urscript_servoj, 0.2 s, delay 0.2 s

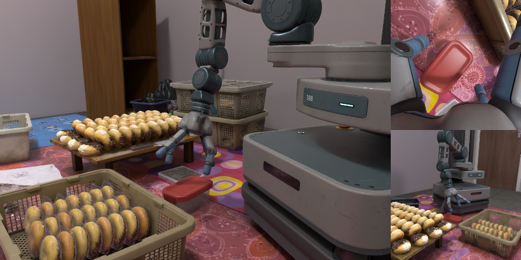R joints 58 7 61 124 -22 -3 -6, 366 -319 146, 32 18 -93, 49 -87 0, 133, tips 0 -76 157, 124 0 138, 0 76 157, -124 0 138. Torso joints 66. Camera 658 589 476, -32 -92 -23, -94 33 -1
servoj([1.0164, 0.1179, 1.0651, 2.1561, -0.3760, -0.0483, -0.1040])
rq_move(43)
set_thumb([0.000, -0.076, 0.157])
set_index([0.124, 0.000, 0.138])
set_middle([0.000, 0.076, 0.157])
set_ring([-0.124, 0.000, 0.138])
set_torso([0.066])

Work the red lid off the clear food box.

servoj([0.9989, 0.1156, 1.0749, 2.1460, -0.3643, -0.0551, -0.0844])
set_middle([0.000, 0.077, 0.157])
